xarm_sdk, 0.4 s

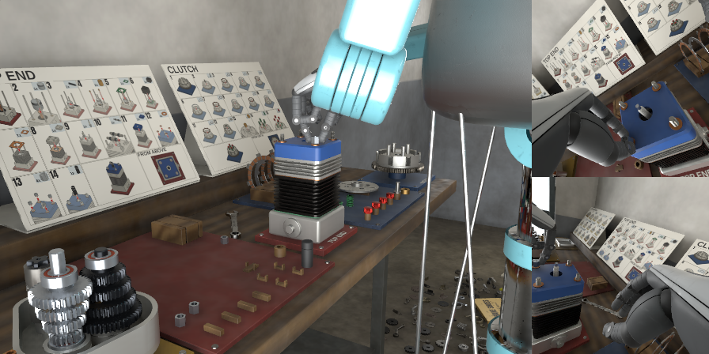R 516 -29 210, -32 39 -86, 52 84 19, 21, tips 15 29 125, 21 65 125, 4 65 125. L 367 129 203, 0 0 -100, -78 -62 0, 1, tips 15 -35 124, 16 -58 126, 6 -44 72. Base. Camera -311 704 340, 80 -55 -23, -57 -82 -1
right.set_servo_cartesian([515.5, -29.2, 210.3, 167.8, -28.2, 154.2])
right.set_gripper_position(185)
right.move_thumb(15.0, 28.7, 124.6)
right.move_index(20.8, 64.7, 125.0)
right.move_middle(4.2, 64.6, 125.0)
left.set_servo_cartesian([366.8, 129.2, 203.3, -179.9, 0.0, -51.6])
left.set_gripper_position(6)
left.move_thumb(15.3, -35.3, 124.3)
left.move_index(15.7, -57.8, 125.8)
left.move_middle(6.2, -44.0, 71.6)
base.move(0.0, 0.0, 0.0)

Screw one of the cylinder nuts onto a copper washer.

right.set_servo_cartesian([515.3, -29.3, 210.4, 167.8, -28.2, 154.2])
right.set_gripper_position(183)
right.move_thumb(15.5, 29.3, 124.3)
right.move_index(20.8, 64.7, 124.9)
right.move_middle(4.2, 64.8, 125.1)
left.set_servo_cartesian([366.3, 129.8, 203.3, -180.1, -0.3, -95.4])
left.set_gripper_position(0)
left.move_thumb(16.3, -50.7, 118.6)
left.move_index(18.7, -40.4, 119.0)
left.move_middle(6.3, -44.1, 67.6)
base.move(0.0, -0.1, 0.0)
